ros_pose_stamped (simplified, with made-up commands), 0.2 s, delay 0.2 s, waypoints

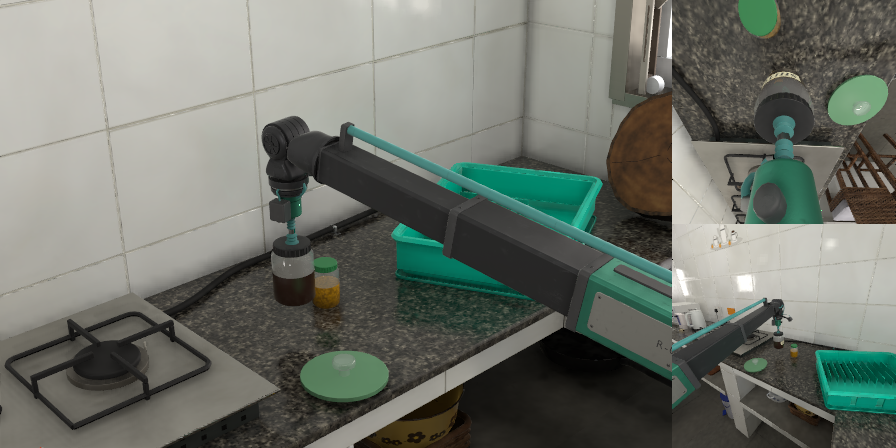R 771 -555 1066, 0 0 -100, -88 47 0, 0. Camera 550 1022 1793, 8 -91 -40, -100 -7 -3
pose: {position: {x: 0.7712, y: -0.5554, z: 1.0662}, orientation: {x: -0.516, y: 0.857, z: 0.000, w: 0.001}}
gripper: {position: 0.0000}

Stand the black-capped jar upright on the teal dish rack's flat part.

pose: {position: {x: 0.7316, y: -0.5826, z: 1.1207}, orientation: {x: -0.517, y: 0.856, z: -0.007, w: 0.003}}
